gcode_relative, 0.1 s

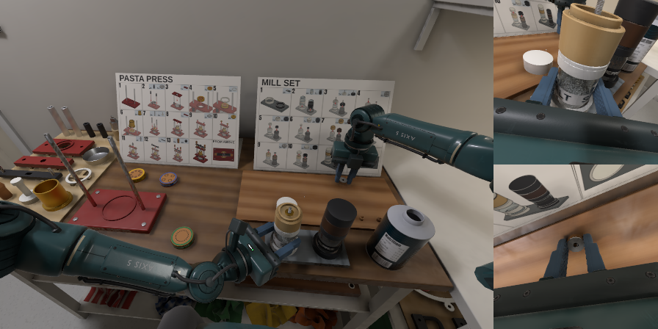R 512 -440 28, 0 0 -100, -47 -88 0, 24. L 363 -182 55, 34 -92 -18, -94 -35 0, 51. Base. Camera 112 -22 499, 74 -20 -64, -26 -97 0

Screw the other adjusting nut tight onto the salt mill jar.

T1 G91 G1 X0.0 Y0.0 Z0.0 A0.0 B0.0 C0.0 S0.0
T2 G91 G1 X0.0 Y0.0 Z0.0 A0.0 B0.0 C0.0 S41.5
